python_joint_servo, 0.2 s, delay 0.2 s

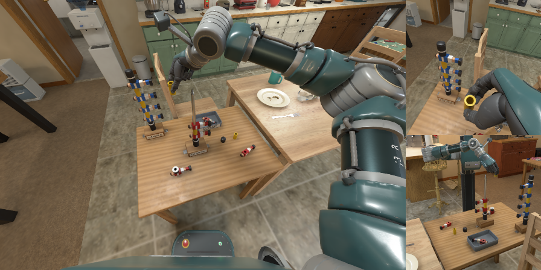R joints 100 29 -82 100 80 -62 72, 550 105 396, -13 45 -88, 97 24 -1, 14, tips 14 29 125, 23 58 126, 6 58 125, -10 42 59, -22 40 54. Torso joints 638. Base. Head 0 51. Camera 130 -1 654, 62 1 -78, 1 -100 0
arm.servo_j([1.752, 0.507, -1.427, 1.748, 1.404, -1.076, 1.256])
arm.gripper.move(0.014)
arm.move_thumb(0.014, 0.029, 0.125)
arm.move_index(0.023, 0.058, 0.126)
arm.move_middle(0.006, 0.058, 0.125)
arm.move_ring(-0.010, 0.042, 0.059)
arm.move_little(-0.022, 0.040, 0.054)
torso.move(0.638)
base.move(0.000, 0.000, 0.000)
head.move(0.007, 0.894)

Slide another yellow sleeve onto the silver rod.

arm.servo_j([1.773, 0.653, -1.359, 1.729, 1.596, -1.114, 0.999])
arm.gripper.move(0.000)
arm.move_thumb(0.015, 0.036, 0.124)
arm.move_index(0.023, 0.053, 0.125)
arm.move_middle(0.006, 0.057, 0.125)
arm.move_little(-0.021, 0.040, 0.053)
head.move(0.006, 0.894)
